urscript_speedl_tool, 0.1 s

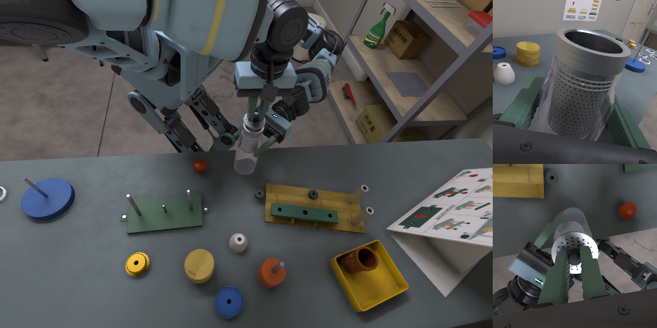R 72 396 398, -1 100 -1, -98 -2 -19, 14. L 68 512 406, -68 15 -72, -72 0 69, 66. Base. Camera 638, 11 83 55, 99 -13 0

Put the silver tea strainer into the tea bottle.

speedl(in_tool([-0.022, -0.012, 0.053, 0.04, 0.03, -0.13]), a=5) # right
rq_move(228) # right
speedl(in_tool([0.000, 0.000, 0.000, 0.00, 0.00, 0.00]), a=5) # left
rq_move(127) # left
set_base([0.000, 0.000, 0.00])
